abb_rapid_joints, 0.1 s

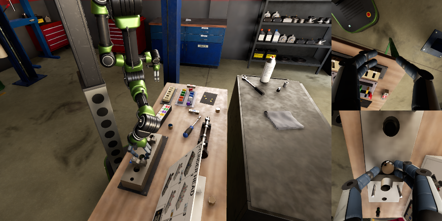R joints 102 -18 105 -35 -102 -70, -20 -439 889, 4 -2 -100, 82 -57 5, 32, tips 0 -25 145, 12 24 147, -12 24 146. L joints -9 -13 103 -38 -77 -107, 407 238 903, 0 0 -100, 50 87 0, 41, tips 0 30 146, 12 -29 147, -12 -29 147. Torso joints 794. Base. Camera -154 -979 1599, 36 70 -62, 88 -48 -2
T_ROB_R: MoveAbsJ [101.8,-17.9,105.4,-34.5,-102.3,-70.2], vmax, fine, tool0;
T_ROB_R: g_MoveTo 31.7;
T_ROB_R: Set_thumb [0.0,-24.9,145.3];
T_ROB_R: Set_index [11.5,24.1,147.0];
T_ROB_R: Set_middle [-11.5,23.6,146.5];
T_ROB_L: MoveAbsJ [-8.6,-13.1,103.4,-37.9,-76.7,-106.8], vmax, fine, tool0;
T_ROB_L: g_MoveTo 41.4;
T_ROB_L: Set_thumb [0.0,29.5,145.8];
T_ROB_L: Set_index [11.5,-29.0,146.8];
T_ROB_L: Set_middle [-11.5,-29.0,146.8];
Set_torso [794.2];
Set_base [0.0,0.0,0.0];

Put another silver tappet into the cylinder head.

T_ROB_R: MoveAbsJ [100.9,-18.5,110.0,-35.1,-105.8,-72.2], vmax, fine, tool0;
T_ROB_R: g_MoveTo 41.3;
T_ROB_R: Set_thumb [0.0,-29.8,145.3];
T_ROB_R: Set_index [11.5,29.1,147.0];
T_ROB_R: Set_middle [-11.5,28.6,146.5];
T_ROB_L: g_MoveTo 41.7;
T_ROB_L: Set_thumb [0.0,29.8,145.9];
T_ROB_L: Set_index [11.5,-29.3,146.9];
T_ROB_L: Set_middle [-11.5,-29.3,146.9];
Set_base [0.1,0.0,0.0];
